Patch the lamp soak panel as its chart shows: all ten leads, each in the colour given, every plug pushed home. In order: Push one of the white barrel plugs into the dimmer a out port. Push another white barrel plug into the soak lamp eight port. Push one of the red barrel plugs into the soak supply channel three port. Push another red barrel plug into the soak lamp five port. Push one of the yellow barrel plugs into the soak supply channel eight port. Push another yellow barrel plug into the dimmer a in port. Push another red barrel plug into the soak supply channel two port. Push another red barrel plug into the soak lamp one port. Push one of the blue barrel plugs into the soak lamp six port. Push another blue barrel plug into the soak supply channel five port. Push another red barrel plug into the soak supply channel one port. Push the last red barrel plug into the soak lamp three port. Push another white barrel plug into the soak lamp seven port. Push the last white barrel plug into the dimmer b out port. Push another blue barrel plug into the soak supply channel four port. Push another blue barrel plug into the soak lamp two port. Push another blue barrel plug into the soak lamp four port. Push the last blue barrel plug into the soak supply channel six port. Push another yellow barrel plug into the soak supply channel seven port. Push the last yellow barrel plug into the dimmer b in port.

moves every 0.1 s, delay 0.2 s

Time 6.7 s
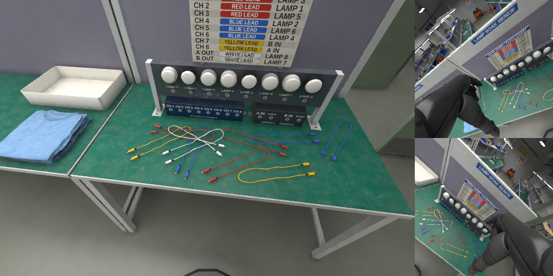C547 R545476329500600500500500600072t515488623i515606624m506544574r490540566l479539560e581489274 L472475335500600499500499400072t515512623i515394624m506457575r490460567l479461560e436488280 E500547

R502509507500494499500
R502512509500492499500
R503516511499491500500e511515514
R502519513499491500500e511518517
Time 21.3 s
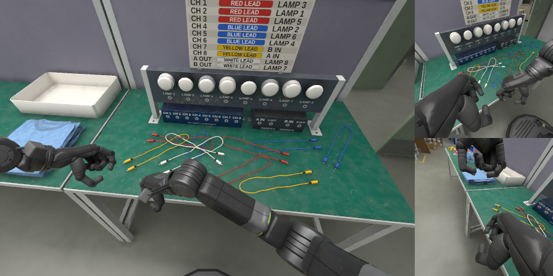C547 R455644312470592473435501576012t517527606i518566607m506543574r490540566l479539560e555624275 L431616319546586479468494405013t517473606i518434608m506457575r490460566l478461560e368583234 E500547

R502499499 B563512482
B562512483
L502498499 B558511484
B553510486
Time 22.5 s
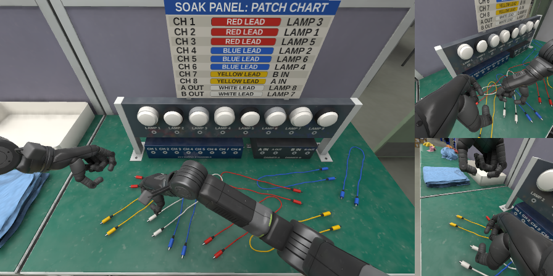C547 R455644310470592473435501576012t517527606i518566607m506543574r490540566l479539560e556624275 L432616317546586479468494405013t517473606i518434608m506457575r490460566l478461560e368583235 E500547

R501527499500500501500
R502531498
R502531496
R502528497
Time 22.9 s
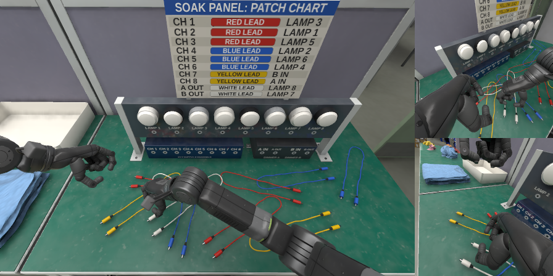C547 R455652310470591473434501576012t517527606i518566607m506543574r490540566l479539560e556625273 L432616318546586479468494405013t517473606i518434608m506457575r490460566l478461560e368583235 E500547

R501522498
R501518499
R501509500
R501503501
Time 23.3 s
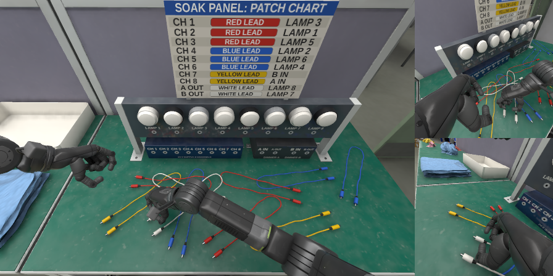C547 R456663309469591473434500576012t517527606i518566607m506543574r490540566l479539560e557628270 L432616318546586479468494405013t517473606i518434608m506457575r490460566l478461560e368583236 E500547

hold
R501499500
hold
hold
hold
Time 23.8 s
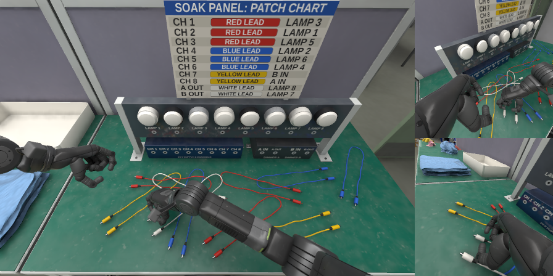C547 R456665309469591473435500576012t517527606i518566607m506543574r490540566l479539560e557628269 L432616318546586479468494405013t517473606i518434608m506457575r490460566l478461560e368583236 E500547

R501498499
hold
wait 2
R498508504500499500500
R495517507500498500500
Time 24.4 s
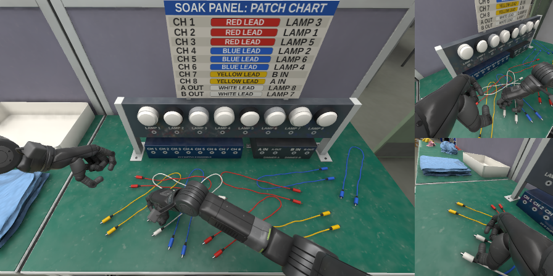C547 R456665309469591473435500576012t517527606i518566607m506543574r490540566l479539560e557628268 L432616318546586479468494405013t517473606i518434608m506457575r490460566l478461560e368583236 E500547

R494520507500498500500
R496518505500498500500
R498514502
R500509501
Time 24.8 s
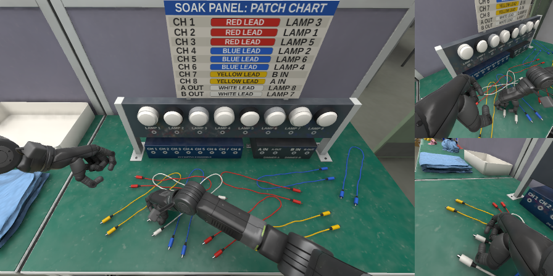C547 R454671311470591472433501574012t517527606i518566607m506543574r490540566l479539560e555627270 L432616318546586479468494405013t517473606i518434608m506457575r490460566l478461560e368583235 E500547

R501504500
R502503500
hold
R501503500500500500500
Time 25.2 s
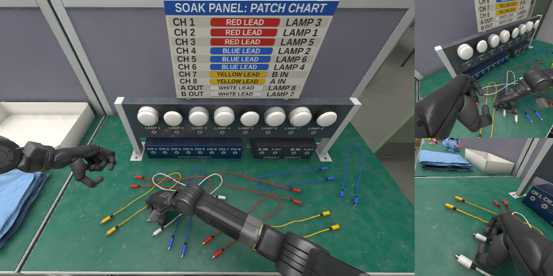C547 R453674312470591472432500573012t518527606i518566607m506543574r490540566l479539560e553627270 L432616318546586479468494405013t517473606i518434608m506457575r490460566l478461560e368583236 E500547

Rt499500501i499501501
Rt500502501i500498501
Rt500504501i501496501
Rt500505501
R502503499i500495500
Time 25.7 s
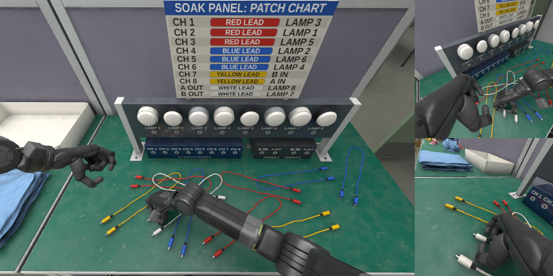C547 R453674312470591472432500573012t518528606i517566607m506543574r490540566l479539560e553627270 L431616318546586479468494405013t517473606i518434608m506457575r490460566l478461560e368583236 E500547

Ri500495500
Rt499502500i500495500
Rt499502500i500495500
Rt499503500i500498500
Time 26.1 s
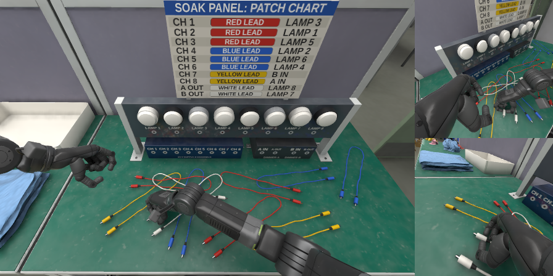C547 R453674312470591472432500573004t518532606i518560608m506543574r490540566l479539560e553627270 L432616318546586479468494405013t517473606i518434608m506457575r490460566l478461560e368583236 E500547

Rt500506497i501494497m500500499r500500499l500500499
Rt501513493i503488492m500500497r500500497l500500497
R502502500t502518489i504483488
R503497500m500500497r500500497l501500497
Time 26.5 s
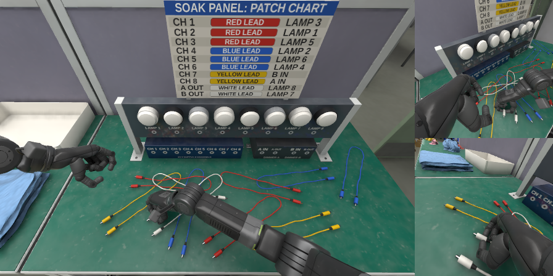C547 R453674312470591473432500573001t518534606i518557607m506543574r490540566l479539560e553627270 L432616318546586479468494405013t517473606i518434608m506457575r490460566l478461560e368583236 E500547

R504491500500501500500t502518490i504482489m500500497r500500497l501501497
R507483502499504499500t502516491i504483490m500500497r500500497
R512478503498506498500t501512494i503487493m500500497r500500497l500500498
R523475507496512497500t501507496i502491495m500500497r500500497l500500498
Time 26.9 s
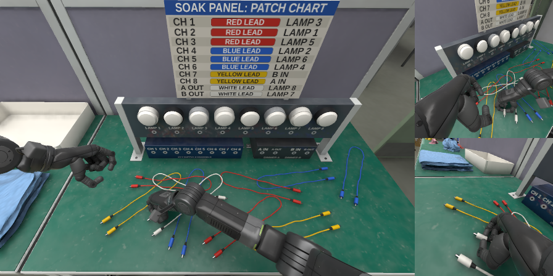C547 R454673312470591473432500574000t518536605i519556607m507543570r490540562l479539556e554627270 L432616318546586479468494405013t517473606i518434608m506457575r490460566l478461560e368583235 E500547

R533474510494517496500m500500497l500500498
R540477512493522496500t501509496m500500497r500501498l500501498
R544481514492524496500t501511494i502489493m500500497e518502494
R547485514490525496500t501513493i502487492m500501498r500501499l500501499
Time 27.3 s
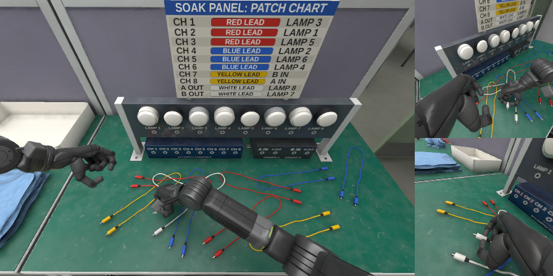C547 R462664314469591473445506583000t518535606i519556607m507543566r490540559l479540553e559628268 L432616318546586479468494405013t517473606i518434608m506457575r490460566l478461560e368583236 E500547

R547487515490525497500t502515492i503485491r500501499l500501499
R546490515490525498500t502517491i504484490m500501499e518498499
R546492515490525498500t502519489i504482488r499501499e522494503
R546493515490525499500r499501499e520495502
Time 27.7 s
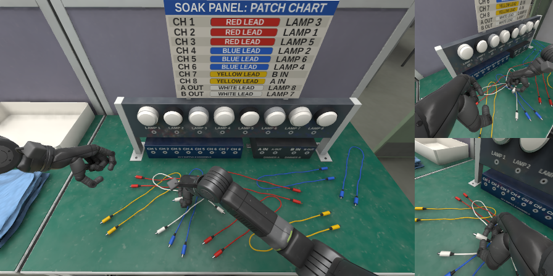C547 R480657320464589473477519595000t518535605i519556607m507544563r490541557l478541551e566629265 L432616318546586479468494405013t517473606i518434608m506457575r490460566l478461560e368583236 E500547

R546494514489526500500t502517490i504484489r499501499e516498496
R546497513489526501500t502515492i503486491m500501500r500502499
R546497514490525502500t502512494i503488493
R547499514491525503500t501507496i502492495
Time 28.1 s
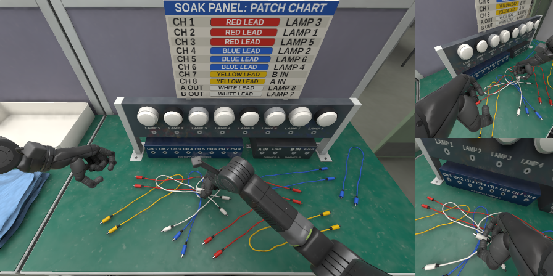C547 R495654325457587475508531595000t518535606i519556607m507545563r490542556l478542551e574627265 L431616318546586479468494405013t517473606i518434608m506457575r490460566l478461560e368583235 E500547

R546500514491525504500
R545501514491525505500t501508496
R546501515491525505500
R545501514492525506500
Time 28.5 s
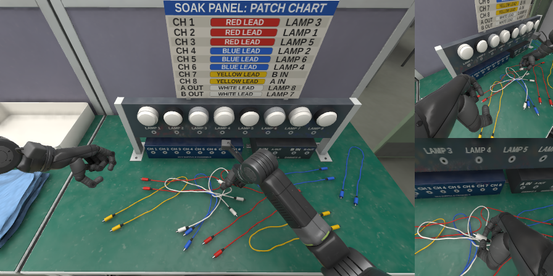C547 R516653332444581482542546578001t518535606i519556608m507545563r490543556l478542551e579628261 L431616318546586479468494405013t517473606i518434608m506457575r490460566l478461560e367583235 E500547

R546502514493525506500
R545503513494525507500e509499493
R545504514495525508500
R545504514496525508500
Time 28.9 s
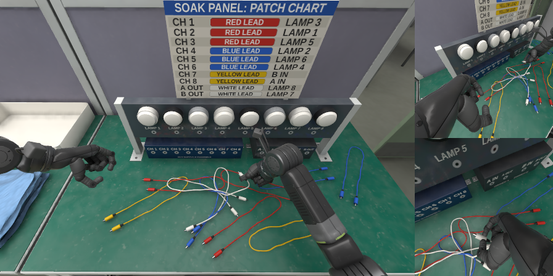C547 R534654338433574496561559553001t518535606i520556608m507546563r490543556l478542551e582628258 L431616318546586479468494405013t517473606i518434608m506457575r490460566l478461560e367583235 E500547

R546506515496525509500
R545508516497525509500
R544510519497525509500t502509496i501491494
R538513521498522508500t502511495i501489493
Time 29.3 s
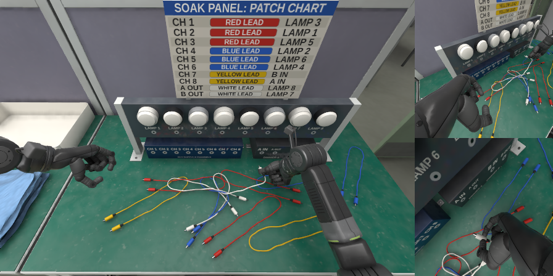C547 R552655345426566516567569526001t518535606i520556608m507546563r490543556l478542551e584628255 L431616318546586479468494405013t517473606i518434608m506457575r490460566l478461560e367583235 E500547

R530515523499517506500t502510495
R519516522500511504500t501511495
R510513518501506502500t502513493i501487491
R504507510t502515492i501485490
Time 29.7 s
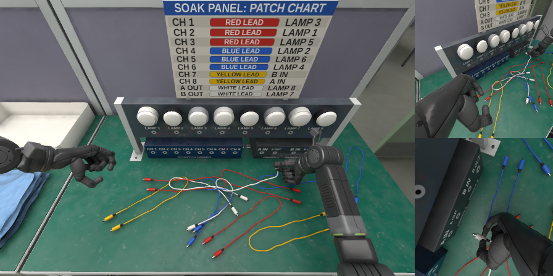C547 R567661354427558537563578503001t519535606i521556608m507546563r490543556l478542551e583627258 L431616318546586479468494405013t517473606i518434608m506457575r490460566l478461560e367583235 E500547

Ri502486491
Rt501510495i502491494m500500499l500501499
Rt501508497i502492496
Ri502492495
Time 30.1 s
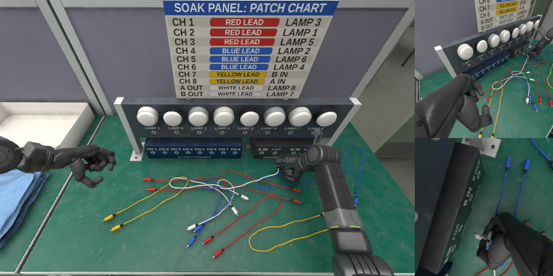C547 R570664359428556541561579500001t519535606i519556607m507546563r490543556l478542551e582627261 L431616318546586479468494405013t517473606i518434608m506457575r490460566l478461560e367583235 E500547

Rl500500501
hold
hold
hold
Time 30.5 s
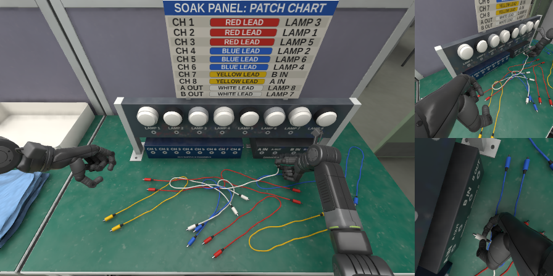C547 R569664359428556541562579500001t519535606i520556608m507545562r490544555l478543550e582627261 L431616318546586479468494405013t517473606i518434608m506457575r490460566l478461560e367583235 E500547

R502500506496497500500
R503500513494494500500
R504499518495495500500t502509496i501490494m500500501
R502499516t502508496i501491494
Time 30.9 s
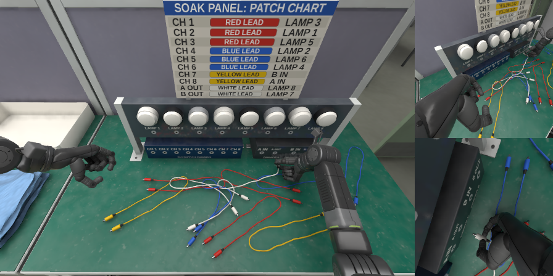C547 R569664360428557539562579500001t519535606i520556608m507545562r490544556l478542551e582626262 L431616318546586479468494405013t517473606i518434608m506457575r490460566l478461560e367583236 E500547

R501499513t501508496
R501499509
R501498506501502500500
R501498504503503500500
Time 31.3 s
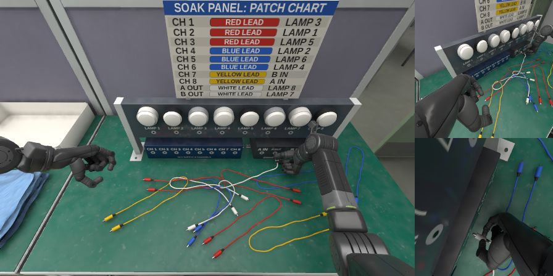C547 R570664366426558533561579499001t519535606i521556608m507546563r490544556l478542551e582621271 L431616318546586479468494405013t517473606i518434608m506457575r490460566l478461560e367583235 E500547

R501498504504505500500
R501497504504505500500t502510495i500489493
R501497503503504500500t503512494i501487491
Rt503514492i500485489
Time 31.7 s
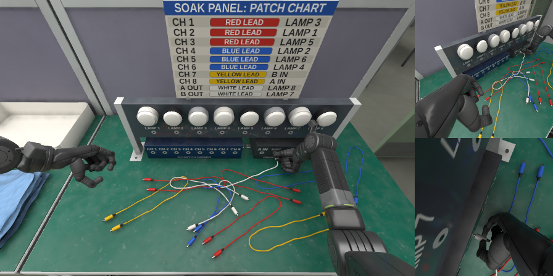C547 R570664368427557537561579499001t518535606i521556608m507546563r490544556l478542551e581622272 L431616318546586479468494405013t517473606i518434608m506457575r490460566l478461560e367583235 E500547

R501497503t504516491i501483487
Rt504518490i503483487
Rt504519489i504482486
Ri504482487
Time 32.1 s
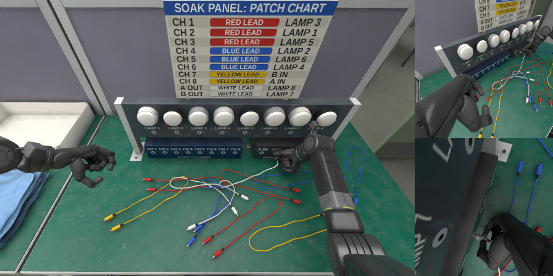C547 R570664369429557541561579498001t518535606i519556608m507546563r490544556l478542551e580622271 L431616318546586479468494405013t517473606i518434608m506457575r490460566l478461560e367583235 E500547

hold
hold
R501499503
R501499504
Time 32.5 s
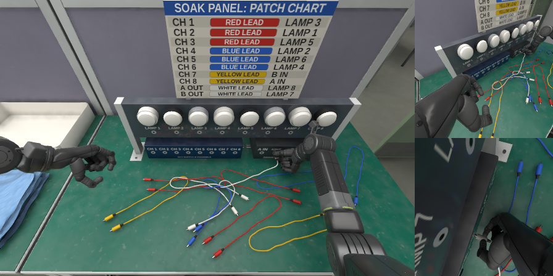C547 R570664369429557541562579499001t518535606i519556608m507546563r490544556l478542551e580622271 L431616318546586479468494405013t517473606i518434608m506457575r490460566l478461560e367583235 E500547

R502499506501500500500
R502499507
R502498508
R501498509
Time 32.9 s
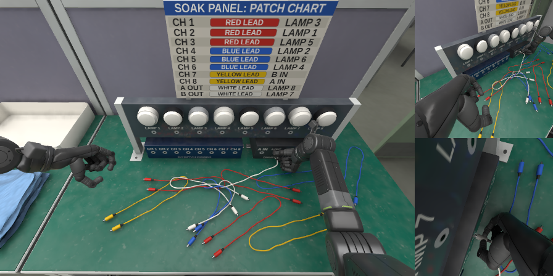C547 R570664370428556541562579499001t518535606i519556608m507546563r490544556l478542551e580622272 L431616318546586479468494405013t517473606i518434608m506457575r490460566l478461560e367583236 E500547

R502498510
R502497511
hold
Rt503519489
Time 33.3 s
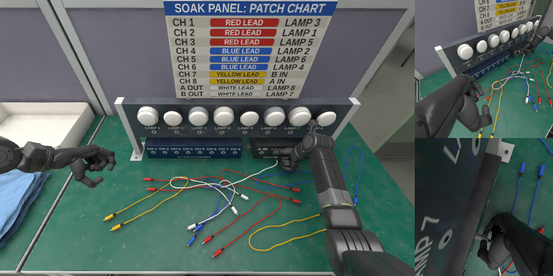C547 R570664371428556541562579499001t517535606i519556608m507546563r490544556l478542551e580622273 L431616318546586479468494405013t517473606i518434608m506457575r490460566l478461560e367583236 E500547

hold
R502498507
hold
R501498506t503514492i503486490
R501499503t501505498i501495497
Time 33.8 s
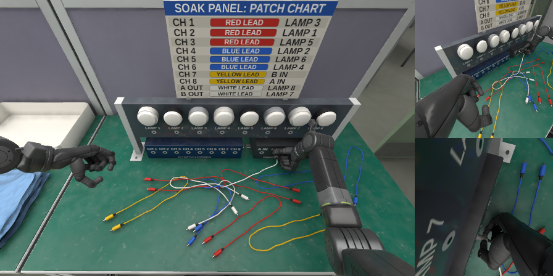C547 R570664372429556541562579499001t516535605i519556608m507546563r490544556l478542551e580621274 L431616318546586479468494405013t517473606i518434608m506457575r490460566l478461560e367583236 E500547

R501499499t500499500i500501500
Rt500498500
R501499498t500497500i500501500
R504497489500499500500t500497501i499502500
R507493477500499499500t500494501i499507499m500499502r500499501l500499501e512507480
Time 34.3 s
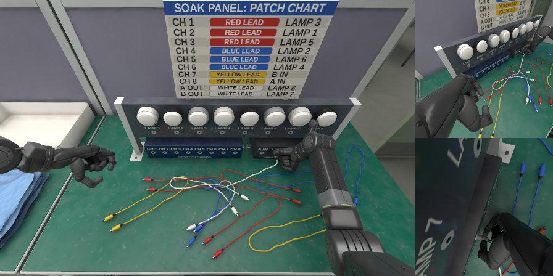C547 R570664371429556542562579499003t516534606i518558608m507546563r490544556l478542551e580622272 L431616318546586479468494405013t517473606i518434608m506457575r490460566l478461560e367583235 E500547

R510486465500497496500i499509499m500499505r500497503l501498504
R507480459500493494500t501497500m500500506r500499505
R493480461501486492500i500503500m500500506r500497505l501498505
R477483466501478490500m500500505r500499506l500500503
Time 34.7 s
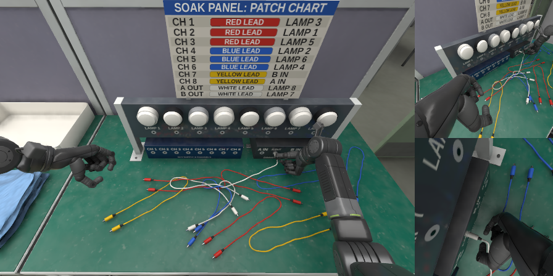C547 R572662364429557541563578500010t516529606i518562608m507545564r490543556l477542552e584624264 L431616318546586479468494405013t517473606i518434608m506457575r490460566l478461560e367583235 E500547

R465487472502474489500m500499505l500500503
R463489476503474489500r500501503
R461491476504473490500r500500502
R462492476505473491500l501500501
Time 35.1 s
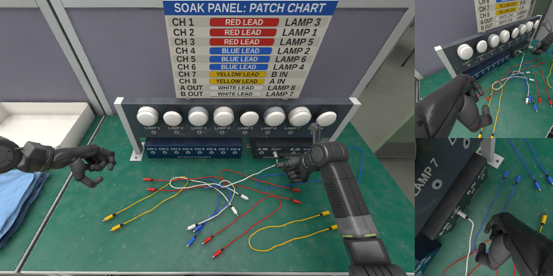C547 R565654348430567524571568519013t517527606i518567607m507544572r490540564l478540557e588626256 L431616318546586479468494405013t517473606i518434608m506457575r490460566l478461560e367583236 E500547

R461494476505473492500
R462496477506474492500l500499501
R462497477507474492500l500499501e505499496
R462497477508474493500
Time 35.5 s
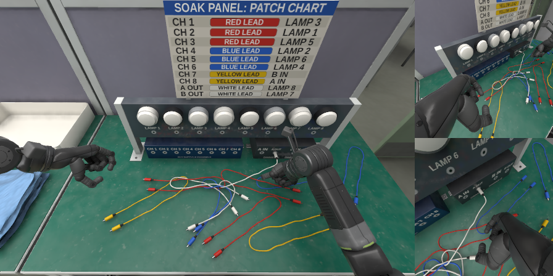C547 R552652338434575505568557546013t517527606i518567607m507544574r490540566l479540559e590626252 L431616318546586479468494405013t517473606i518434608m506457575r490460566l478461560e367583235 E500547

R463498478509474494500
R461499477509473495500
R461500476510474496500
R461501477510474497500
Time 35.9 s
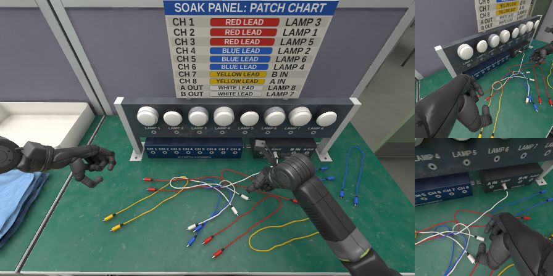C547 R534651327446583489549541577013t517527606i518567607m507544574r490540566l478539560e591626251 L431616318546586479468494405013t517473606i518434608m506457575r490460566l478461560e367583235 E500547

R461502477510474498500
R462501477510474499500
R462502476511474500500
R462504477511474501500
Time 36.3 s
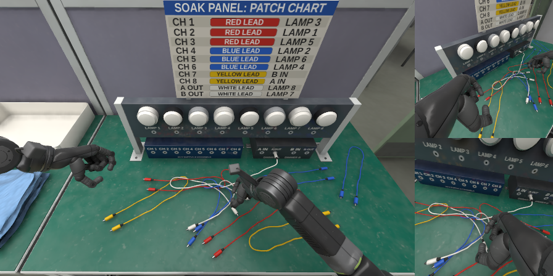C547 R518651318456588483518527595013t517527606i518567607m507544574r490540566l478539560e590627250 L431616318546586479468494405013t517473606i518434608m506457575r490460566l478461560e367583236 E500547

R461506477511474502500
R462509478510475503500
R466516480509477504500
R472522483507480504500
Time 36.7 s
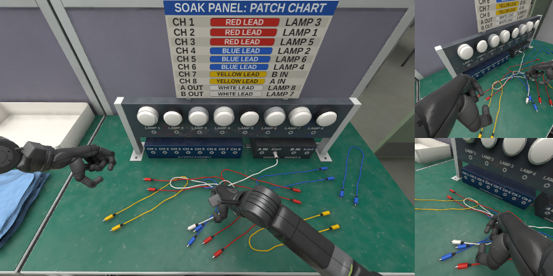C547 R502653308463591482482512598013t517527606i518567607m507544574r490540566l478539560e589627250 L431616318546586479468494405013t517473606i518434608m506457575r490460566l478461560e367583236 E500547

R483524489505488502500e500500500
R492522494502494501500e500500499
R498514499501498501500
R500506500
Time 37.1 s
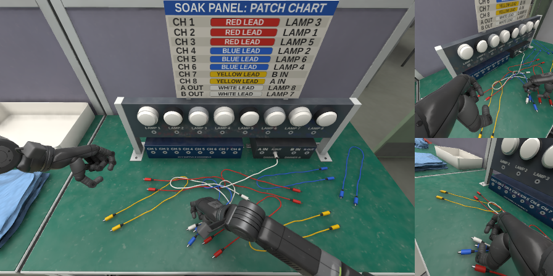C547 R490661301464592481455501589013t517527606i518567607m507544574r490540566l478539560e588628250 L431616318546586479468494405013t517473606i518434608m506457575r490460566l478461560e368583236 E500547

hold
hold
hold
hold
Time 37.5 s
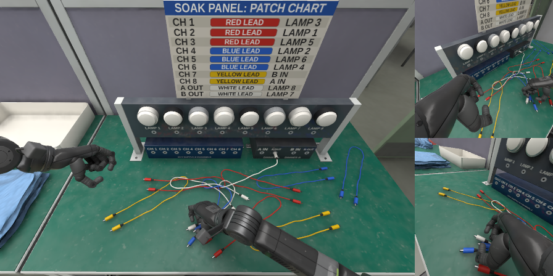C547 R490665300464591482454500589013t517527606i518567607m507544574r490540566l478539560e587628249 L431616318546586479468494405013t517473606i518434608m506457575r490460566l478461560e367583236 E500547

hold
R502500501
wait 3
R499509503499501500500
R498517505
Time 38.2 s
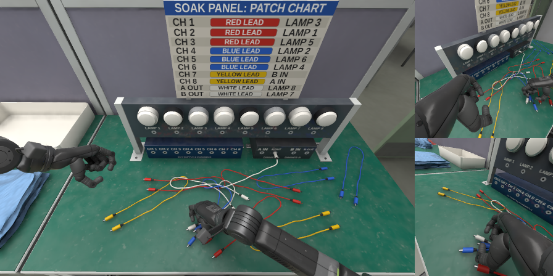C547 R490665301464591482454500589013t517527606i518567607m507544574r490540566l478539560e588628249 L431616318546586479468494405013t517473606i518434608m506457575r490460566l478461560e367583236 E500547

R498520505500501500500
R499517504
R500513502500501500500
R500509501
